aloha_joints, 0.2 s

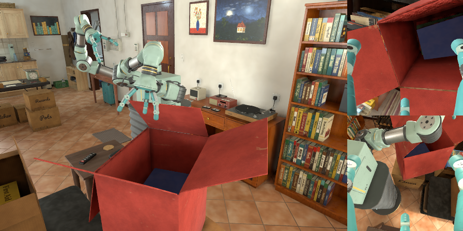R joints 111 29 -34 87 -92 127 -111, 334 -81 1559, -13 76 -63, 92 -14 -37, 142, tips 0 -82 147, 71 41 147, -71 41 147. L joints 112 -7 66 94 30 144 76, 461 464 1361, 36 6 -93, -69 -66 -30, 142, tips 0 84 145, 71 -41 147, -71 -41 146. Torso joints 487. Camera 927 1199 1672, -61 -70 -35, -75 66 -1
[1.958, -0.124, 1.150, 1.641, 0.524, 2.512, 1.334, 1.00, 0.000, 0.084, 0.145, 0.071, -0.041, 0.147, -0.071, -0.041, 0.146, 1.945, 0.499, -0.590, 1.523, -1.611, 2.217, -1.933, 1.00, 0.000, -0.082, 0.147, 0.071, 0.041, 0.147, -0.071, 0.041, 0.147, 0.487]

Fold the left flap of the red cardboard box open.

[2.072, -0.223, 1.091, 1.764, 0.406, 2.457, 1.291, 1.00, 0.000, 0.084, 0.146, 0.071, -0.041, 0.147, -0.071, -0.042, 0.146, 1.945, 0.499, -0.589, 1.524, -1.611, 2.217, -1.932, 1.00, 0.000, -0.082, 0.147, 0.071, 0.041, 0.147, -0.071, 0.041, 0.147, 0.487]
